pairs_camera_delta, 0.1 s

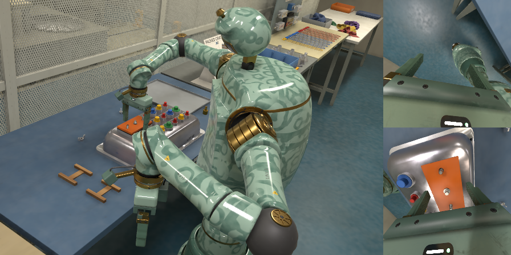R -219 -21 1467, -14 86 48, -84 -36 40, 88. L -111 220 877, -15 86 48, -1 -49 87, 110. Base. Camera 839, 15 -86 -48

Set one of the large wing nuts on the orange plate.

R: position x=+1 y=-16 z=-9 rotation rx=-0.1 ry=+0.0 rz=+0.0
